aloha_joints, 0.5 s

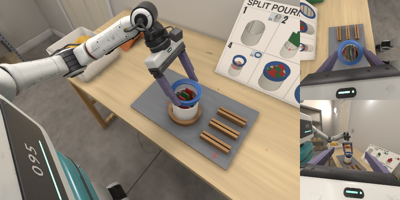R joints 6 39 37 113 -55 91 -43, 374 -272 1163, 31 95 -7, 95 -31 1, 128. L joints 48 33 -36 99 -108 92 -28, 513 112 947, 15 -48 -87, -96 -30 0, 100. Torso joints 378. Base. Camera 243 -159 1424, 27 53 -80, 80 -59 -12
[0.846, 0.571, -0.632, 1.731, -1.891, 1.611, -0.481, 0.78, 0.103, 0.684, 0.654, 1.976, -0.955, 1.594, -0.758, 1.00, 0.378, 0.000, 0.000, 0.000]

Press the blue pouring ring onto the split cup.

[0.792, 0.578, -0.653, 1.719, -1.922, 1.548, -0.515, 0.71, 0.103, 0.684, 0.653, 1.976, -0.955, 1.594, -0.758, 1.00, 0.378, 0.000, 0.000, 0.000]
